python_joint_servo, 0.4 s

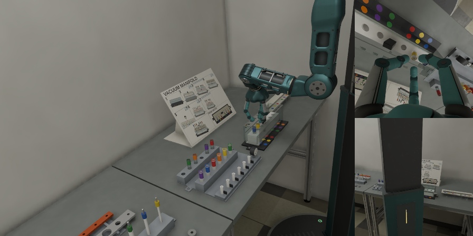R joints 38 -7 110 -41 -101 -97, 236 -212 113, 0 0 -100, 65 76 0, 25, tips 0 -21 152, 18 10 153, -18 11 153. Torso joints 828. Base. Camera 539 899 674, 5 -91 -41, -99 2 -15
arm.servo_j([0.667, -0.124, 1.921, -0.713, -1.768, -1.685])
arm.gripper.move(0.025)
arm.move_thumb(0.000, -0.021, 0.152)
arm.move_index(0.018, 0.010, 0.153)
arm.move_middle(-0.018, 0.011, 0.153)
torso.move(0.828)
base.move(0.000, 0.000, 0.000)

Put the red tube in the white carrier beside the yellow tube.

arm.servo_j([0.519, -0.048, 1.970, -0.740, -1.886, -1.739])
arm.gripper.move(0.027)
arm.move_thumb(0.000, -0.022, 0.152)
arm.move_index(0.019, 0.011, 0.153)
arm.move_middle(-0.019, 0.010, 0.153)
